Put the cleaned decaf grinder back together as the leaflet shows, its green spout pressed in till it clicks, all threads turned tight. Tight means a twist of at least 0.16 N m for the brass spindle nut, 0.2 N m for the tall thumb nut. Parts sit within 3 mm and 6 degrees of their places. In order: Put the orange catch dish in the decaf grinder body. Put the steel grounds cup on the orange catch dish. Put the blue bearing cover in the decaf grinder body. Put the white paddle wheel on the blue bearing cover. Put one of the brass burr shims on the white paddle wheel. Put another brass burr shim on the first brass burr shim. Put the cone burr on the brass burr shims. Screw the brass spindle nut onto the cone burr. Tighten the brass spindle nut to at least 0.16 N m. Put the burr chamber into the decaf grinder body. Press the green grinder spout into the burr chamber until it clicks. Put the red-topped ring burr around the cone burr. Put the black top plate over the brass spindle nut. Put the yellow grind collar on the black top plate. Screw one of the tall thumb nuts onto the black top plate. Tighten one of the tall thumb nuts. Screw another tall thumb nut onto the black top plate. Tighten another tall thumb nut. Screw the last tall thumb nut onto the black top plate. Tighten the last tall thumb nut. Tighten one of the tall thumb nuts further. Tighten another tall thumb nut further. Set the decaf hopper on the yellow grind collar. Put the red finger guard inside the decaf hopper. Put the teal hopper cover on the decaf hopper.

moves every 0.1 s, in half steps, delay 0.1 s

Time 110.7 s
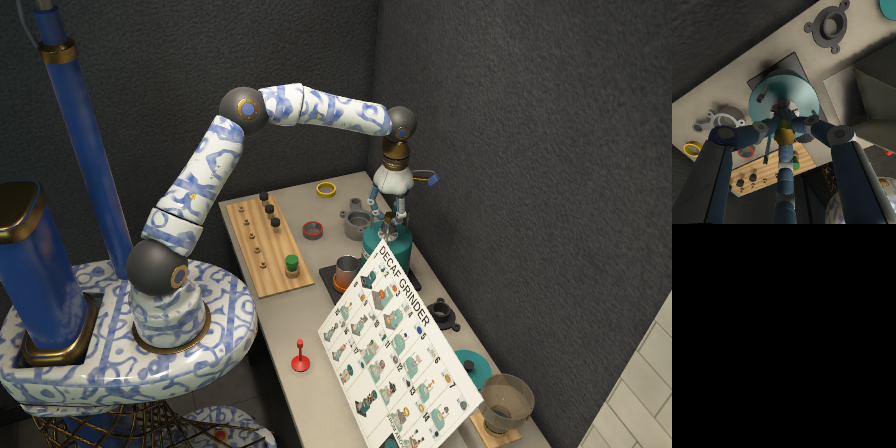C542 R536733519500600500437501422023t500482646i518508646m483512648e458655502

R495444516500496500500t500490500i507505500m491504499
R488444533500490500500t500485500i512508500m487506499
R478470559500484500500t500482500i516511500m484507500
R471504581499482502500t500481500i517511500m484508500
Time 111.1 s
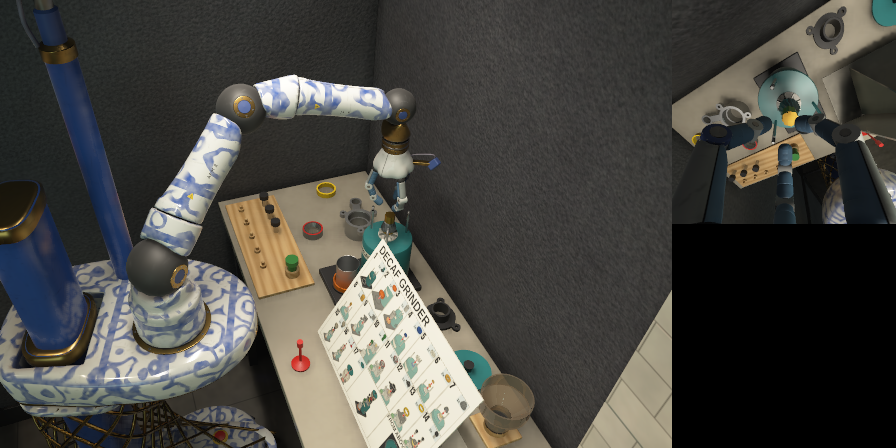C542 R534723523501600500440501420037t500473646i523512646m477515646e456652500

R468534592499480502500t500482500i517511500m483509500
R471548588500480500500t500482500i517510500m483510500
R471558581502480501500
R470566578502480501500
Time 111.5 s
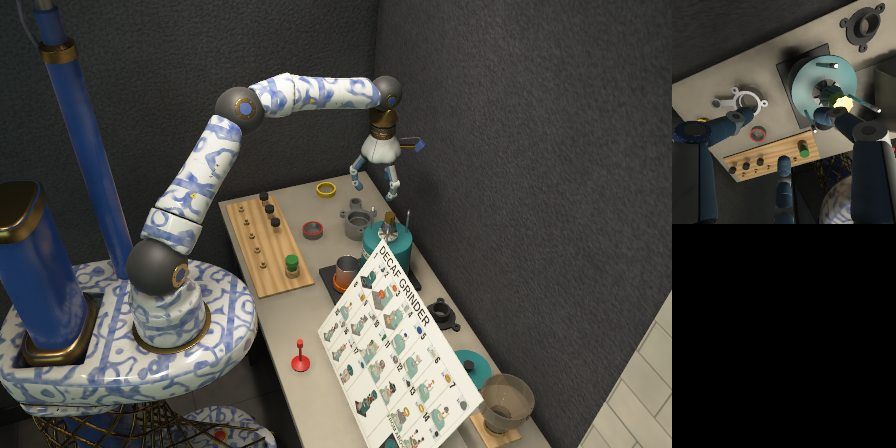C542 R528727540500600499452500413082t500450646i542524646m458524647e455658506

R473572573500480500500
R475576570501480498500
R478580562503482499500
R482584553502484501500e504560527
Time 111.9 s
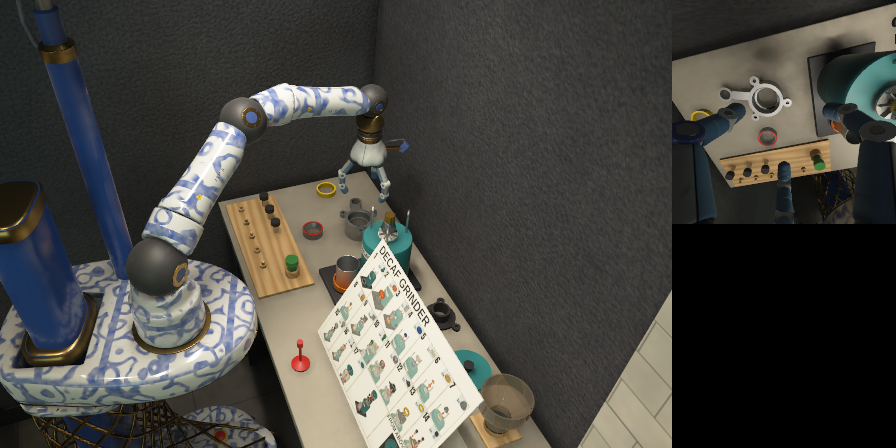C542 R522742556500600499465499406097t500444646i549528646m451529647e455668513

R487586534
R495582516501496498500
R498568503
R500552500
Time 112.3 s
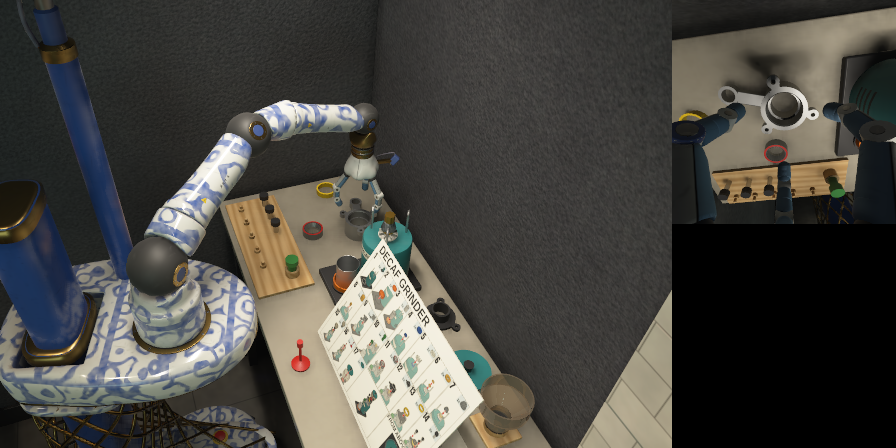C542 R519760564500600499472499404097t500444646i549528646m451529647e456679517

R500528500
hold
hold
R501498498
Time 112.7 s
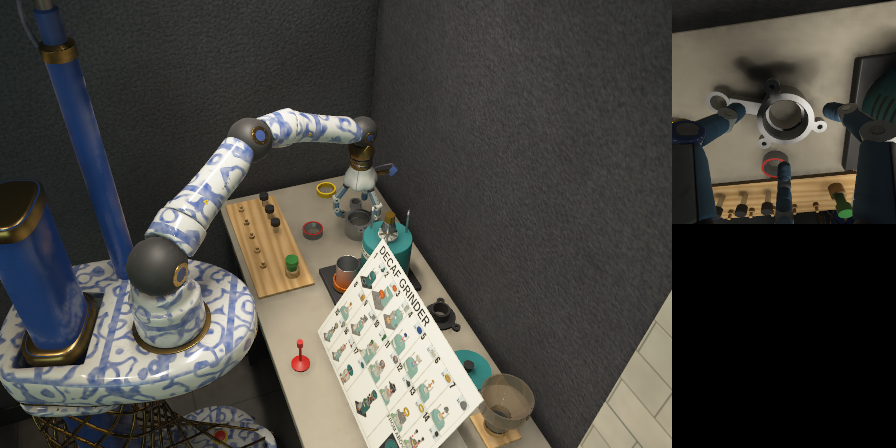C542 R519768564500600500472500404097t500444646i549528646m451529647e456682518

hold
hold
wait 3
R501510496
R501522496
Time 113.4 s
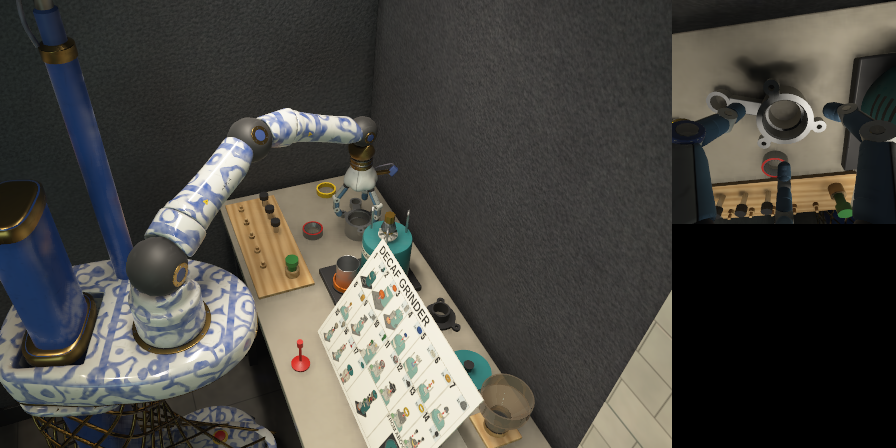C542 R519767564500600500472500404097t500444646i549528646m451529647e456682518

R502530497
R500532500
R500530500
R498526499
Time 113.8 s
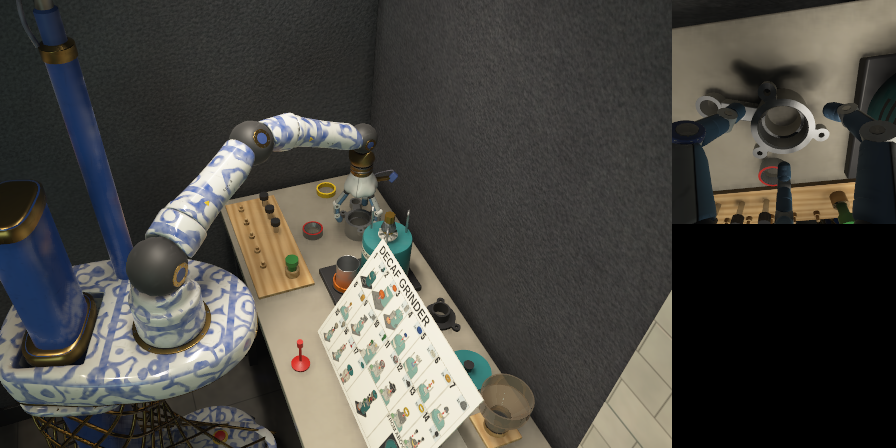C542 R520773563500600500472500404097t500444646i549528646m451529647e457685519

R500514500
hold
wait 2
Rt500506500i495497500m504497500
hold
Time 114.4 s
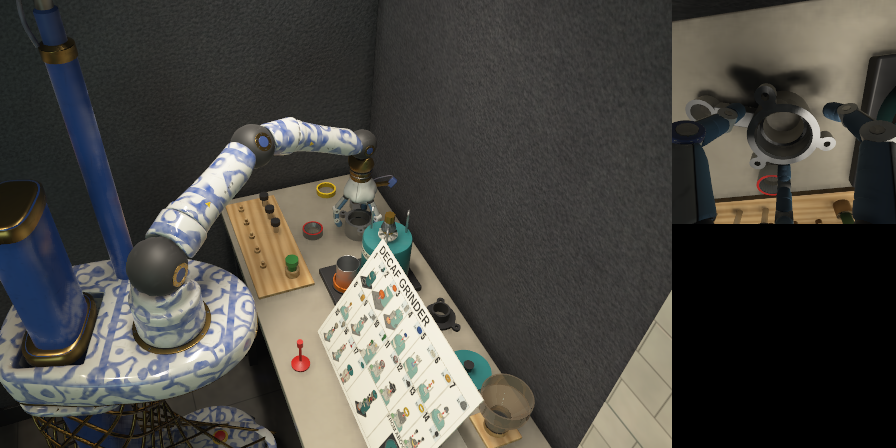C542 R520777563500600500472500404097t500444646i549528646m451529647e457687519

Rm504497500
Rt500504500i495497500m504497500
Rt500504500i495497500m505498500
Rt500504500m505498500
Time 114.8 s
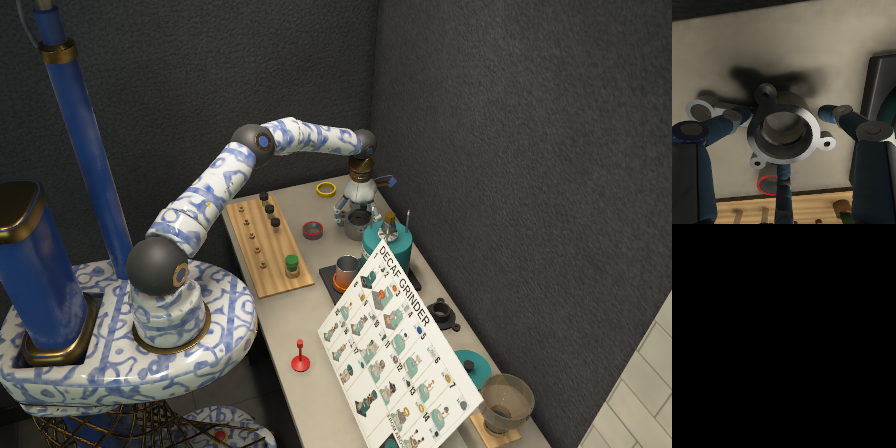C542 R520777563500600500472500404084t500450646i543525646m456525646e457686519

Rt500505500i496498500m505498500
Rt500505500i496498500m504497500
Rt500499500i496498500m504497500
Rt500503500i496497500m504497500
Rt500513498i485491497m515491497
Rt500522495i475486492m525486492
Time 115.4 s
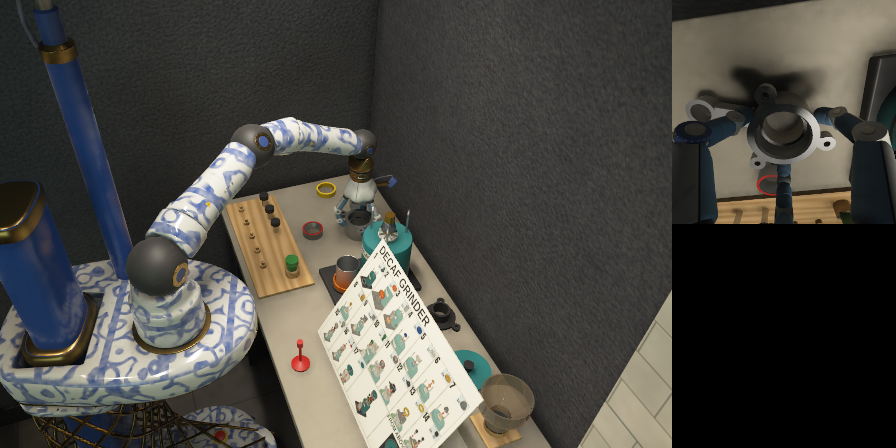C542 R520777563500600500472500404076t500453647i540523646m460523647e457686519

R500490500t500525494i471484490m529484490
R501470498500496500500
R501440498500486500500i472483491
R501410496500474500500
R502392489499460502500t500523494
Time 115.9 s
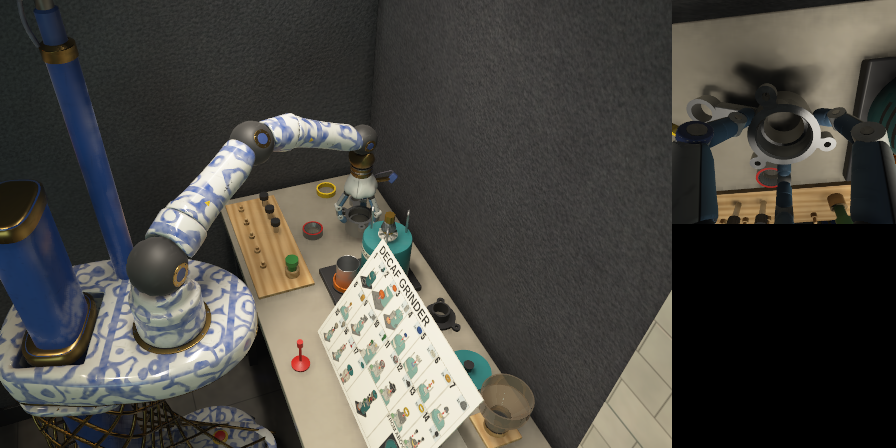C542 R520773563500600500474500403073t500455646i538523646m462522646e457683518

R505388484499450502500
R509392479500442500500e497446479
R509394475500440500500
R510394471499440502500
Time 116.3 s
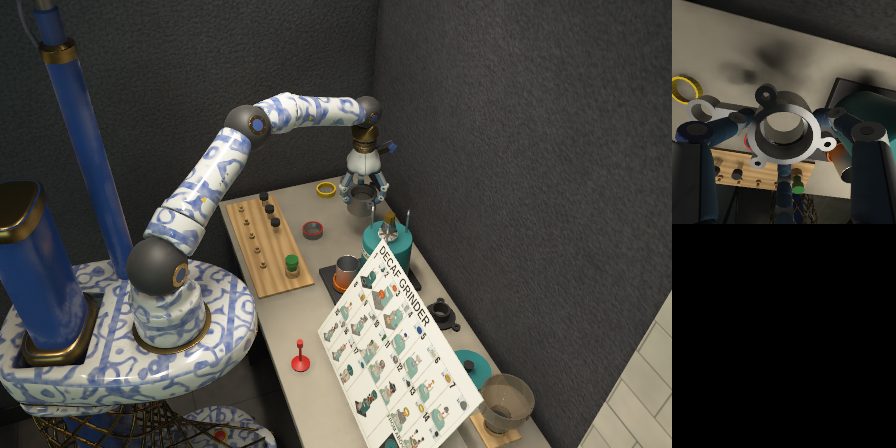C542 R521749560500600500511500401073t500455646i538523646m462522646e456671514

R513396463499440502500
R516400458499440502500
R517402452499440502500
R518406447499440502500
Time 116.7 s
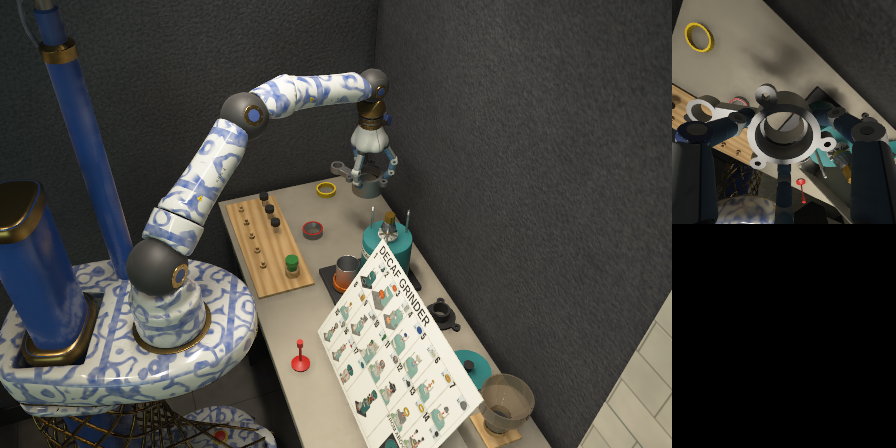C542 R523728553500600500553500415073t500455646i538523646m462522646e457660507

R521412439499440502500
R522420433499440502500
R526430424499442502500
R528450418499442502500i473482491
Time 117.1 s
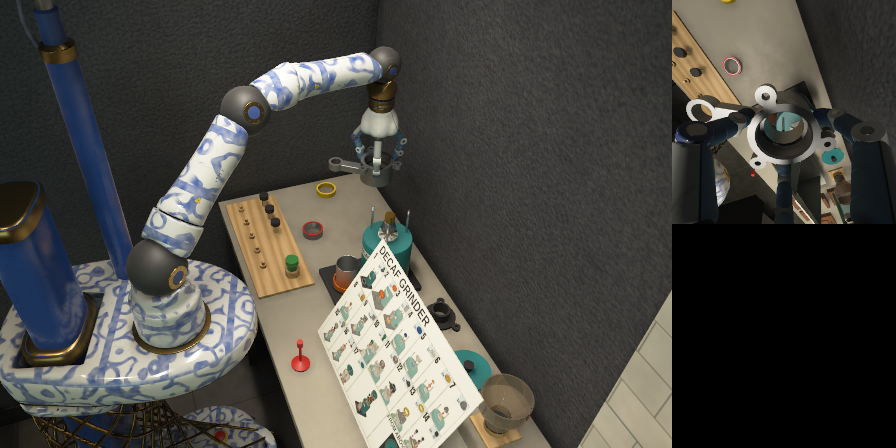C542 R528709541500600500584500446072t500455646i538523646m462522646e459651497

R530480414499440502500
R525518426500444500500
R519558443500454500500
R510582466497468501500e502502501
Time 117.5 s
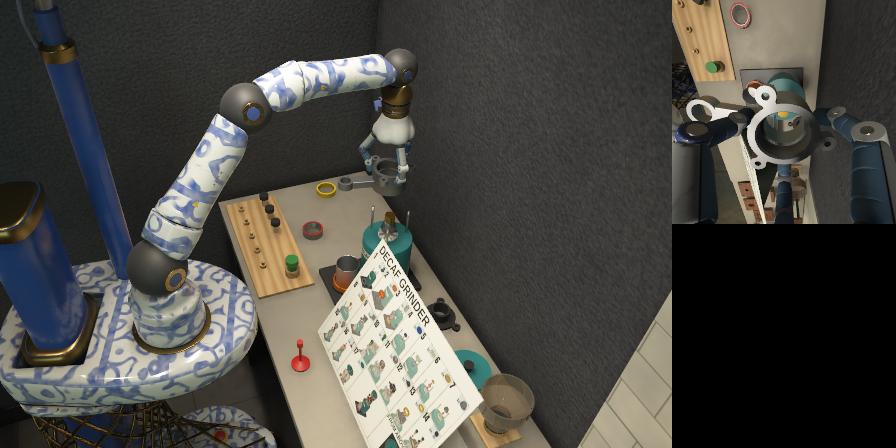C542 R534705524500600500599500486072t500455646i539522646m462523646e461645488

R505590484497484501500
R501578496
R499560497
R498536499500500500500
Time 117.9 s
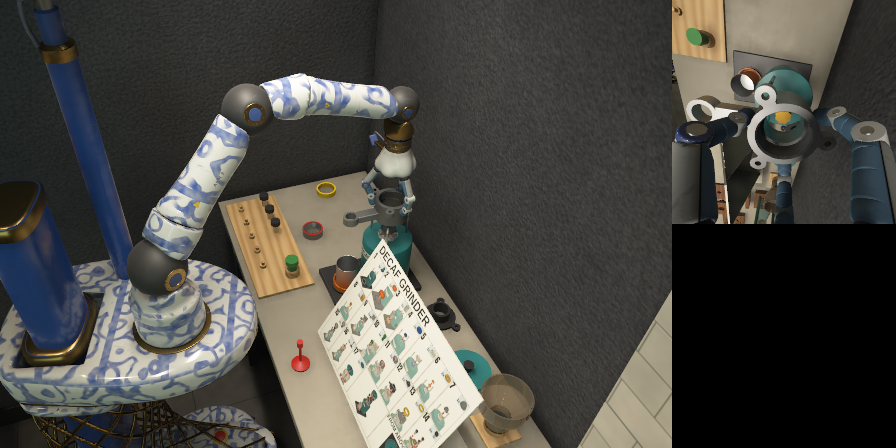C542 R535723519500600500600500501072t500455646i539522646m462523646e462646489

R498514499
Rm527483491
hold
hold
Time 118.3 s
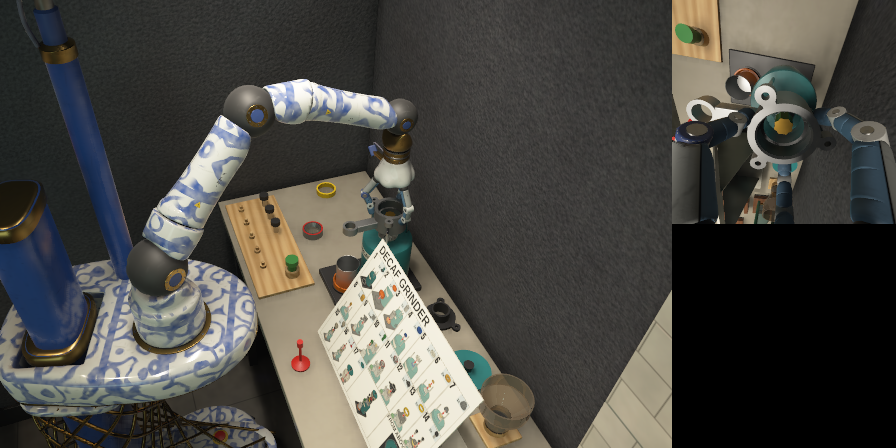C542 R535729519500600500600500501072t500455646i539522646m462522646e462647490

hold
hold
R499496502
hold
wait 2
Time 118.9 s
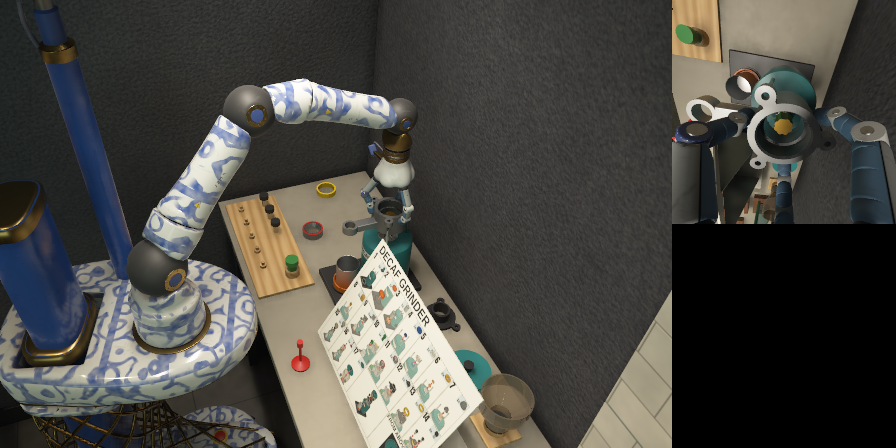C542 R535728519500600500600500501072t500455646i539522646m462522646e462647490

R498498499
R498502499
R497506501500498500500
R497508501
R498508499
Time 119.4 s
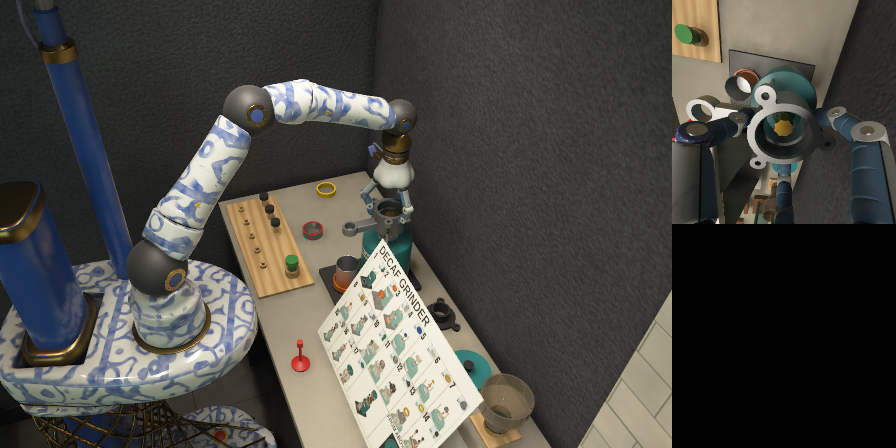C542 R535729519500600500600500501072t500455646i539522646m462522646e462647490

R500508500
R500508500
R500510500
R498510499
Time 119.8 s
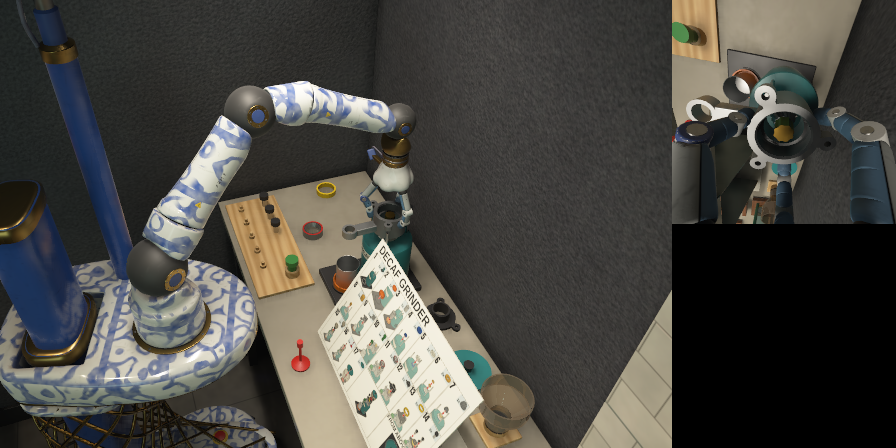C542 R535732519500600500600500502072t500455646i539522646m462522646e462648490

R498508499
R500508500
R500508500
R500510500
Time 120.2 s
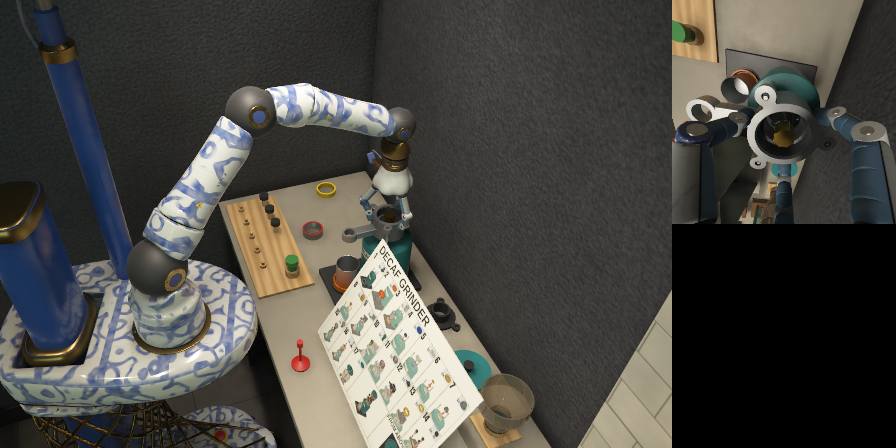C542 R535734519500600500600500502072t500455646i539522646m462522646e463648491

R498510499
R498508499
R500508500
R500508500
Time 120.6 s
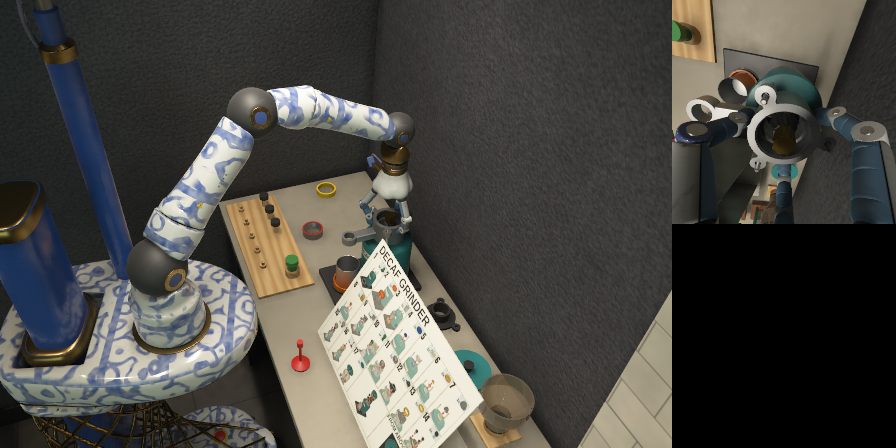C542 R535737519500600500600500502072t500455646i539522646m462522646e463649491

R500506500
R498504499
hold
hold
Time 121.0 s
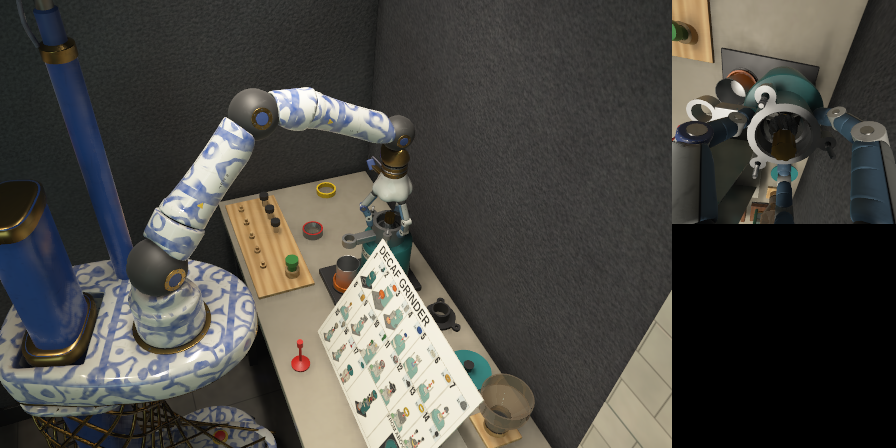C542 R535739519500600500600500502072t500455646i539522646m462522646e464650492

R499500502
hold
R500502500t500517496i479486494m520486494
R500500500t500506499i493495499m507495499
R500498500t500499500i501500500m500501500
R499496502t500499500i501501500m499501500
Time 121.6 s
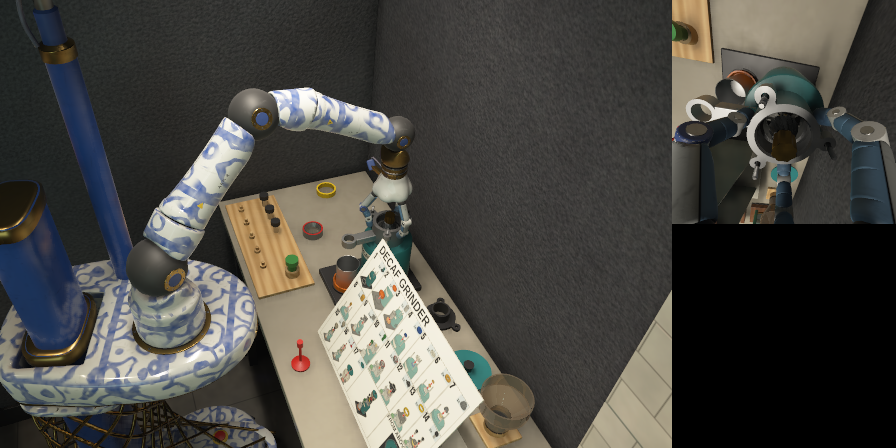C542 R535739519500600500600500502073t500455646i539522646m462522646e464650492

R497490501t500499500i502501500m499501500
R498476499t500498500i502501500m499501500
R500462500t500495500i505502500m495503500
R500448500t500494500i506503500m493503500
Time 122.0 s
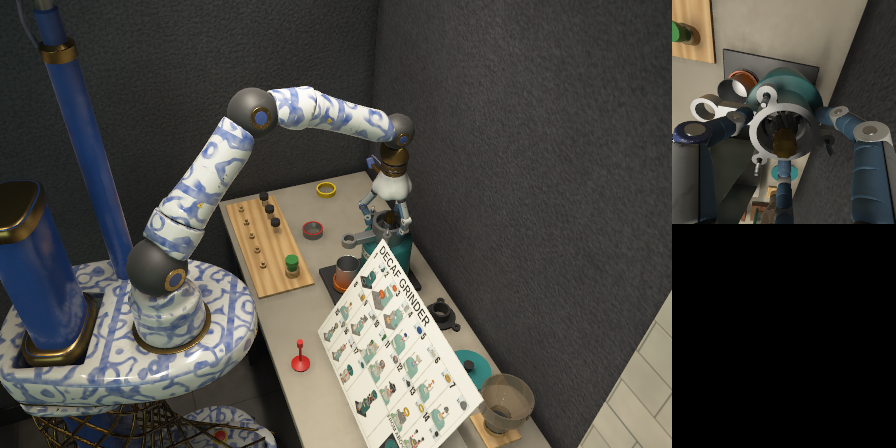C542 R535737519500600500600500502078t500453646i541524646m459524647e463649491

R498446499i504502500m495502500
R500464500
hold
R501500498
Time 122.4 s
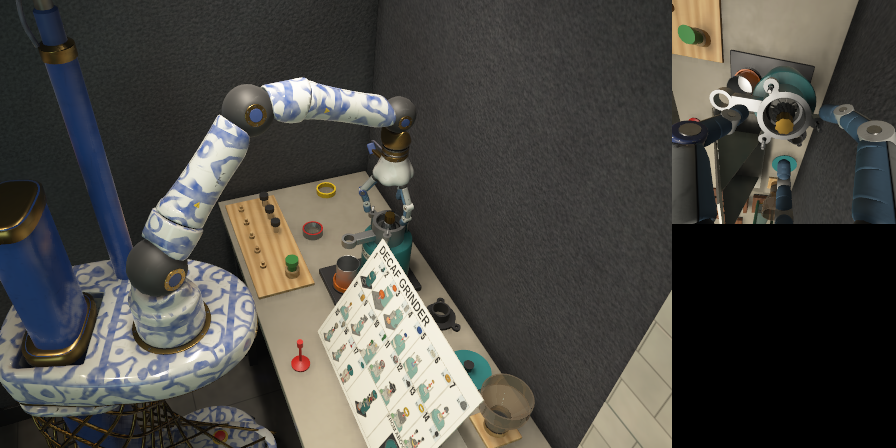C542 R535727519500600500600500502089t500447646i546526646m454526647e462646489

hold
R498496499t500503500i497499500m502499500
R493476500t500509500i492496500m507496500
R478460500500498500500t500512500i489494500m510494500
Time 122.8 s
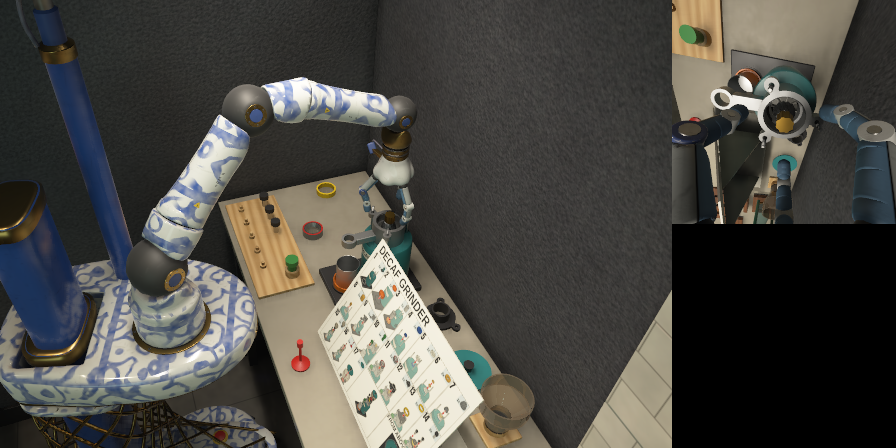C542 R535727519500600500600500502089t500447646i545526646m454526647e462646489

R448468499500496500500t500512500i490494500m510494500e453464491
R419490499500496500500t500512500i490494500m510494500
R403518501500496500500t500507500i494496500
R400540499500496500500t500506499i492496499m508495498
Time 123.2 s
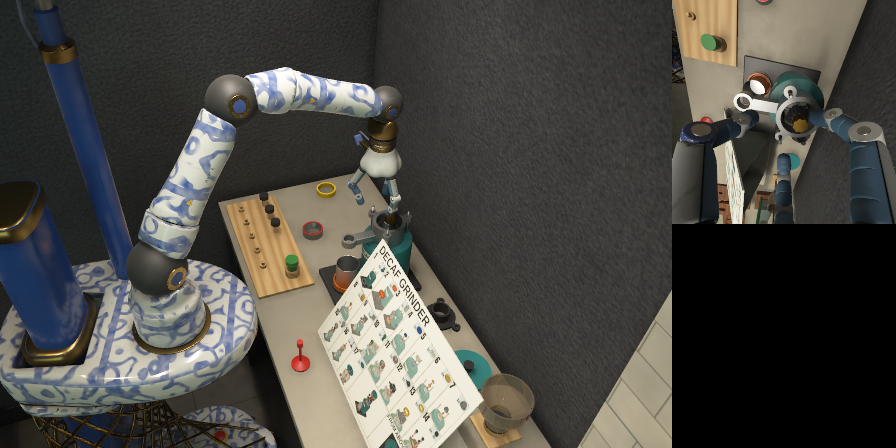C542 R525722519501600500600499504063t500461646i534520646m465520647e453639487

R402556500501494503500t500501500i499499500m502499500
R405562499t500501500i499499500m502499500
R409566500499496502500t500509498i489494497m511494497
R412570499500494500500t500501500i499500500m502499500
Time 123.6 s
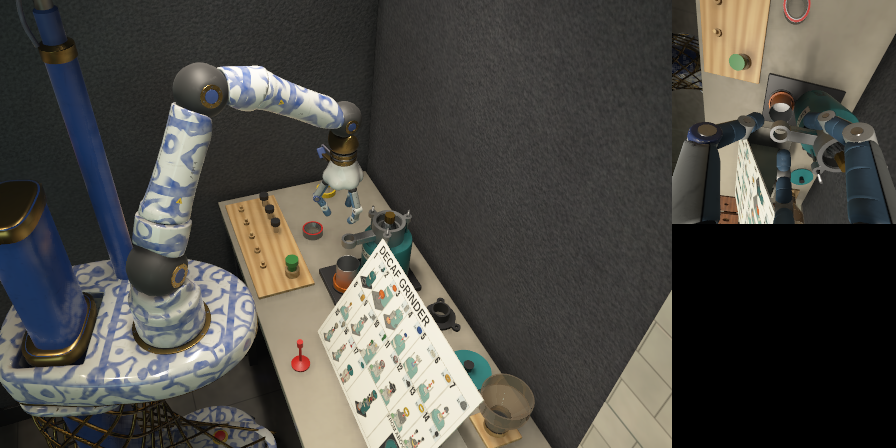C542 R504732519500600500600500507052t500466646i529517646m470517646e442632483

R415574499500494500500t500505499i494497499m507496498
R419578499500496500500t500497502i504502502m496502502
R426580499501496503500t500498501
R435580500501496503500e494518534
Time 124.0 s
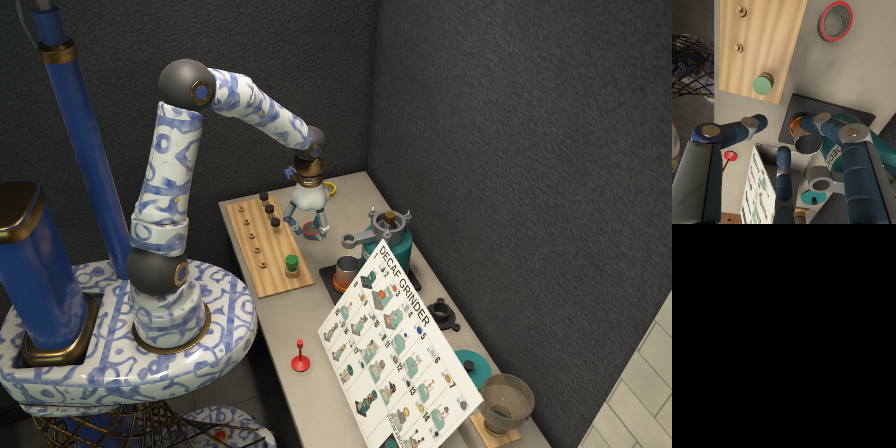C542 R486748519501600500599499511041t500470646i524514645m476514645e437631484

R455570499500496500500t500499500
R474554500
R491528499
R498508499
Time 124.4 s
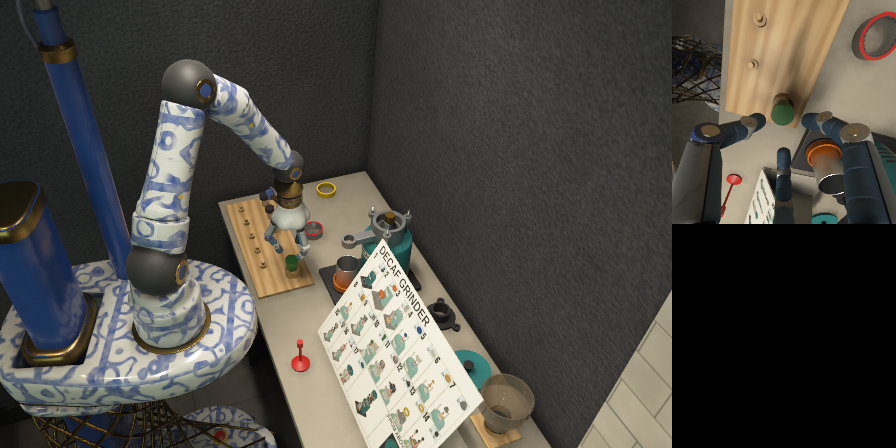C542 R476763519500600499599500513047t500468647i527516647m472516647e437635491

hold
hold
R500500500
hold
hold
R500500500
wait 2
R500512500
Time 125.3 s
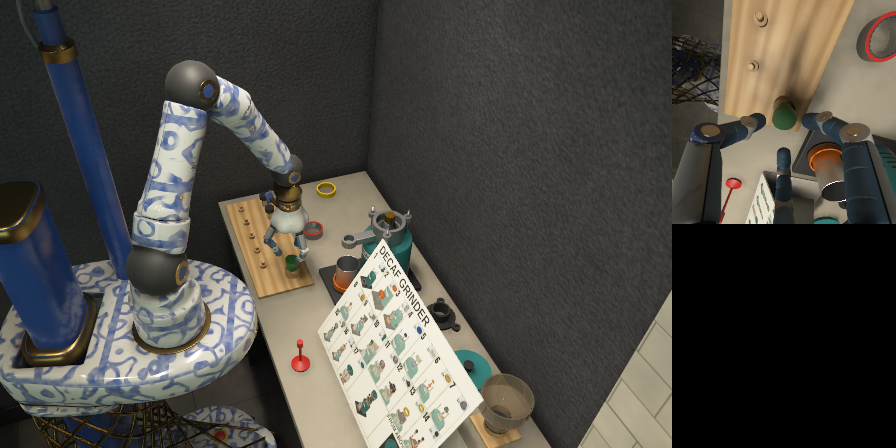C542 R475764519500600500599500513047t500468647i527516647m472516647e437636491

R500524500
R500528500
R500526500
R500524500
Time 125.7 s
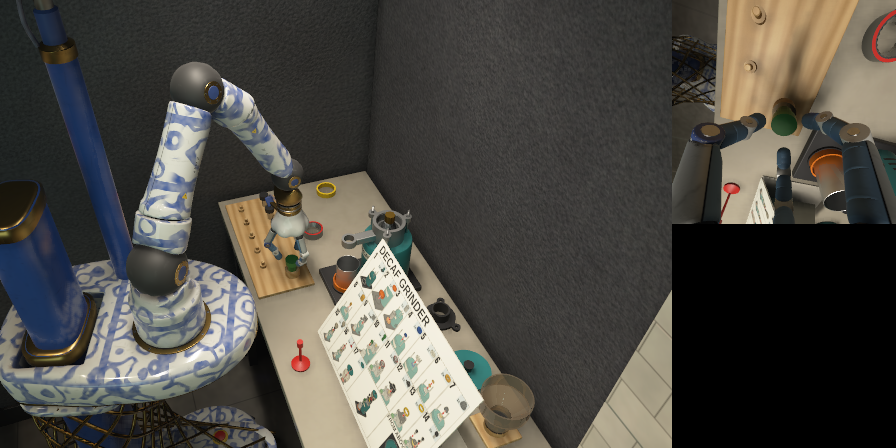C542 R475768519500600500599500513047t500468647i527516647m472516647e439638493

R500520500
R500512500
hold
hold
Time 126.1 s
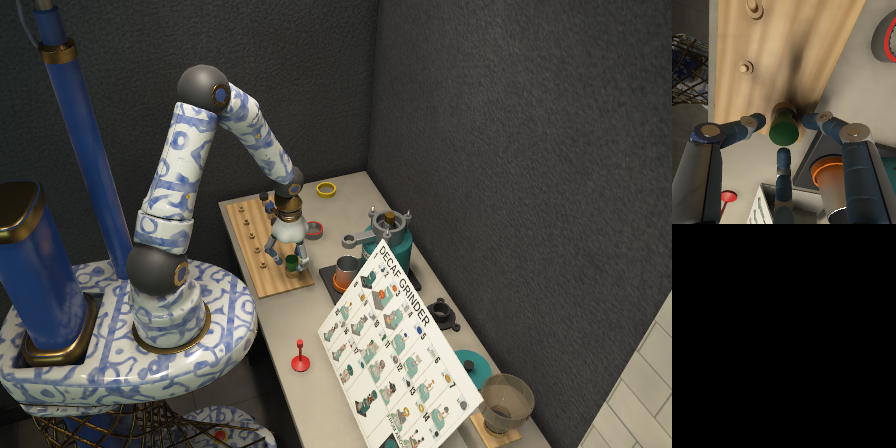C542 R475773519500600500599500513047t500468647i527516647m472516647e441640496

Rt500503500i497499500m503499500
Rt500505500i495497500m505497500
Rt500505500
Rt500505500i496497500m505497500
Rt500505500i495497500m505497500
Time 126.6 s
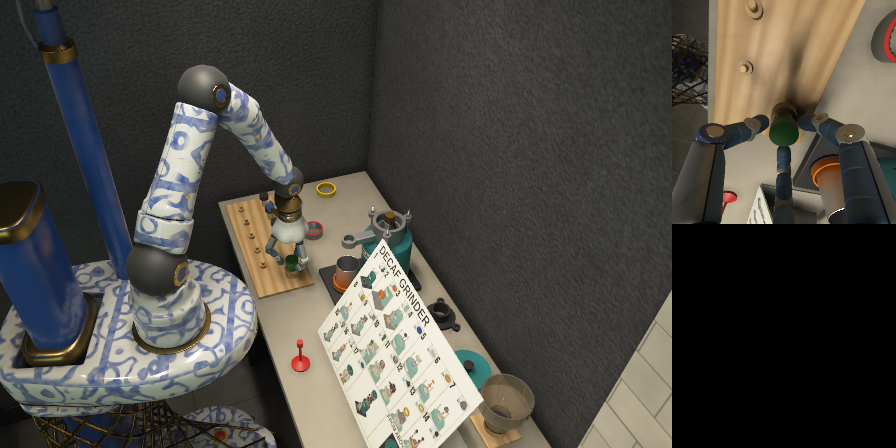C542 R475773519500600500599500513038t500473647i523513647m477513647e441640496

Rt500505500m505497500
Rt500505500i495497500m505497500
Rt500501499i498499499m502499499
Rt500512494i484490491m516491491
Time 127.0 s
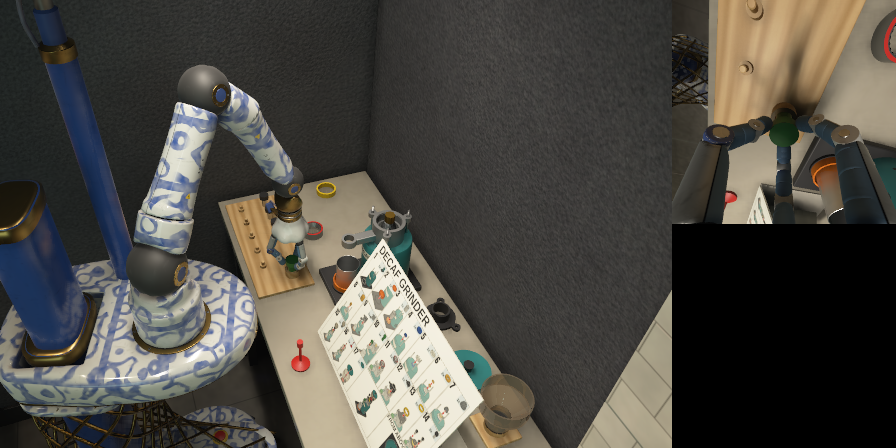C542 R475773519500600500599500513031t500477647i521512647m480511648e441640496

Rt500523487i470483480m529483480
R500496500t500531482i463479471m537479471
R500478500m536480472
R500456500t500529483
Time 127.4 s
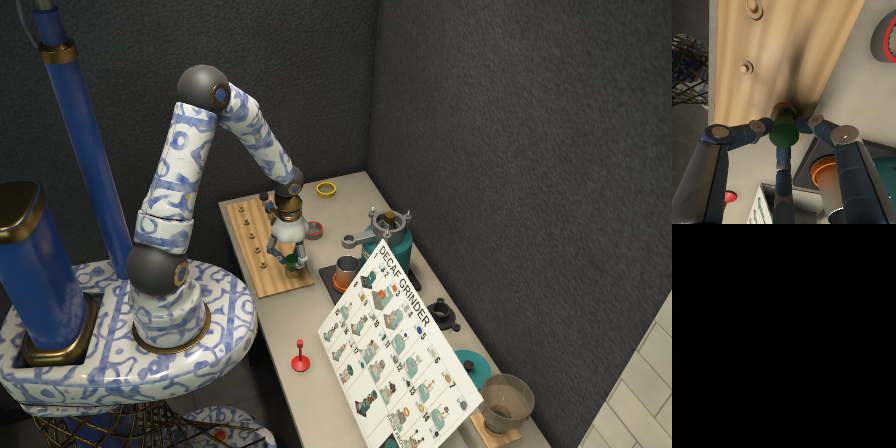C542 R475772519500600500599500513027t500478645i519511646m482510646e441640495

R503430499i464479472
R507408497500498500500
R515398495
R526398493
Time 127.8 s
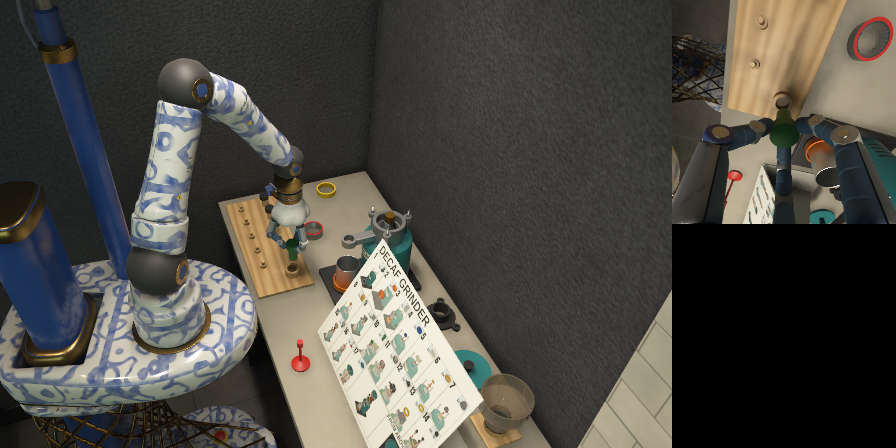C542 R476756519500600500599500514027t500479645i519511646m482510646e435633487

R539400492499498502500
R548404489
R560412485498498499500
R570422481498498499500
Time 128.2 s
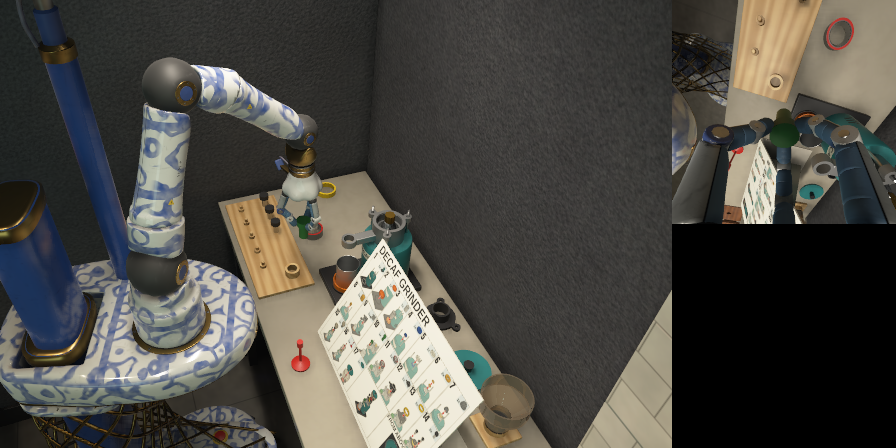C542 R485735517500600501599500515026t500479645i519511646m482510646e433627476

R583434480
R589450477499498502500
R586478478500496500500e536520529
R575506480e538524533
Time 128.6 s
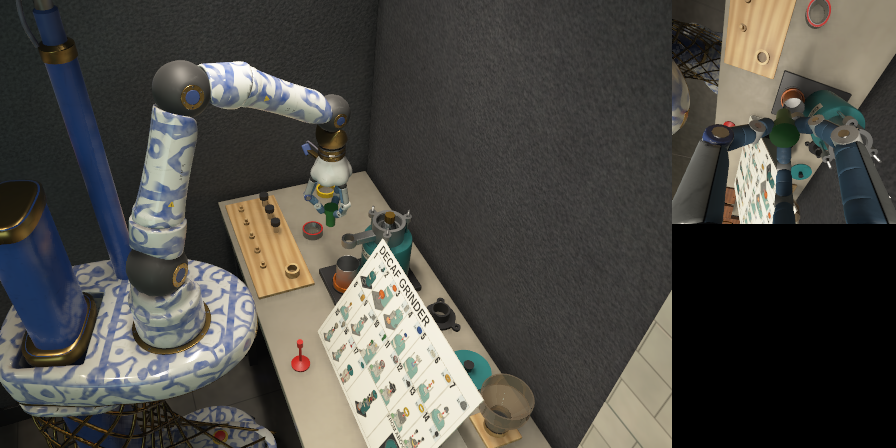C542 R502723512499600500599501517026t500479645i519511646m482510646e437627474

R549526487498498499500
R524536492
R508526498
hold
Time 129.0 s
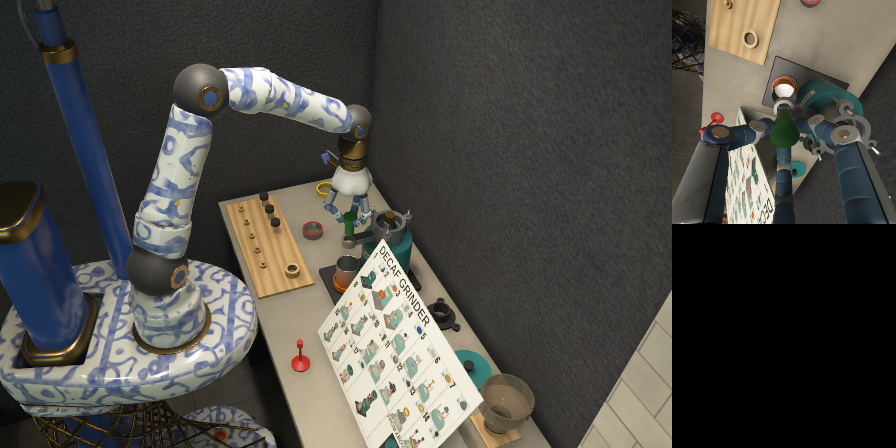C542 R511727510499600500598501518026t500479645i519511646m482510646e444632480

hold
hold
hold
R498500499
R497504501
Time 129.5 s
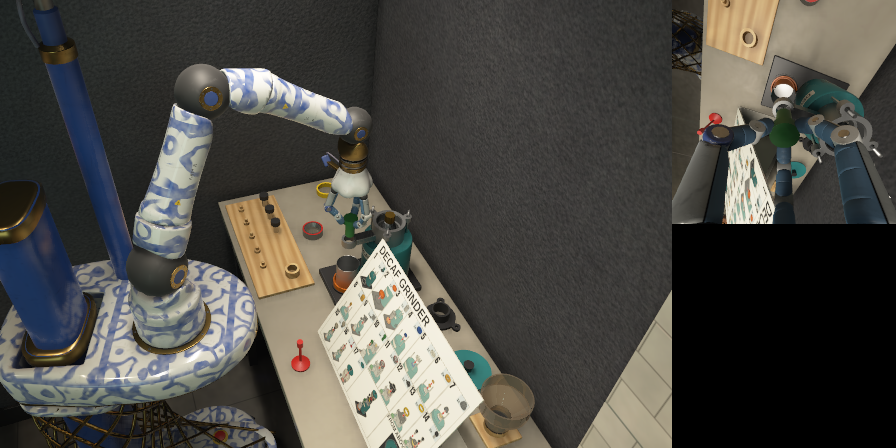C542 R511729510500600500598500518026t500479645i519511646m482510646e444632480

R497508501
R499512502
R500512500
R500510500
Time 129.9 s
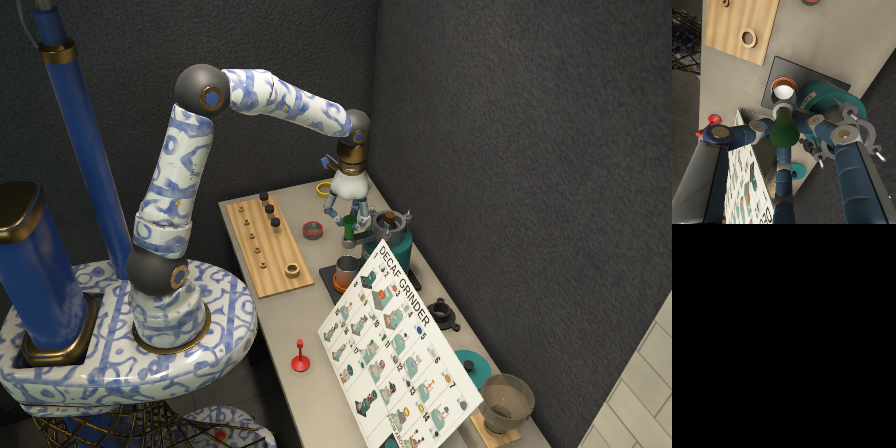C542 R511731510500600500598500518026t500479645i519511646m482510646e444632481

R498510499
R500512500
R500512500t500528484i464478471
R500512500
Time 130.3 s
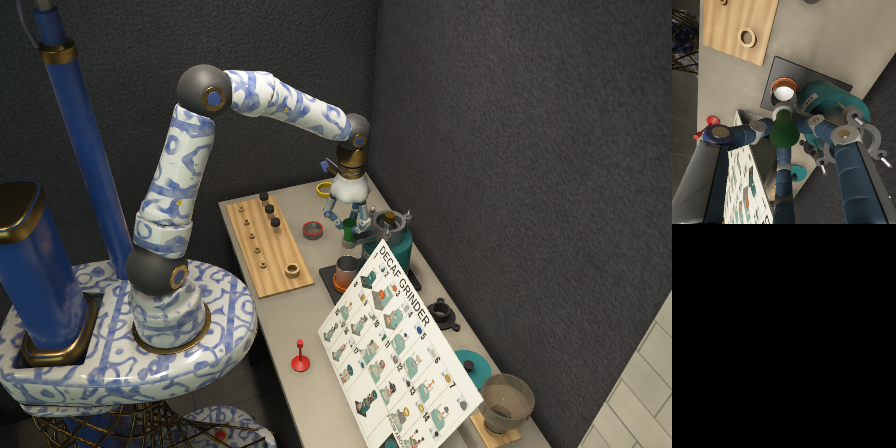C542 R511733510500600500598500518026t500479645i519511646m482510646e445633482

R500510500
R501510498
R501510498
R498512499
